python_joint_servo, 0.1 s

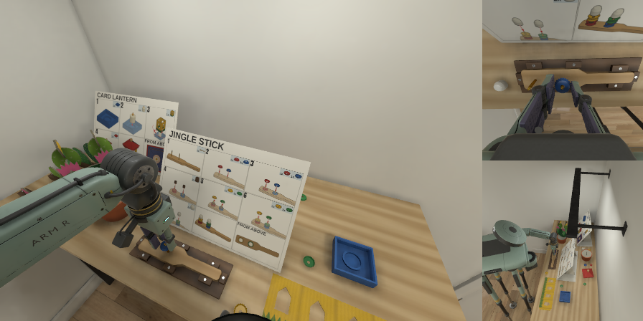R joints -106 108 80 133 -110 -85 -4, 498 200 72, 0 0 -100, -40 -92 0, 29. Torso joints 602. Base. Camera 242 0 544, 78 0 -62, 0 -100 0
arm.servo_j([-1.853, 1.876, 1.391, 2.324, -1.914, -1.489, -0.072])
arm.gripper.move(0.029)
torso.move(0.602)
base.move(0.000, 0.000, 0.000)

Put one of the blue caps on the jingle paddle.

arm.servo_j([-1.851, 1.870, 1.404, 2.328, -1.900, -1.483, -0.075])
arm.gripper.move(0.020)
